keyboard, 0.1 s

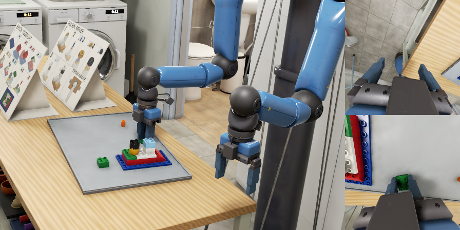R -40 785 1695, 0 100 0, -68 0 73, 31. L 209 678 1244, 0 100 0, -70 0 72, 94. Base. Camera 808, 3 38 93, 100 -7 0

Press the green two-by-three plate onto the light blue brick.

R> x12
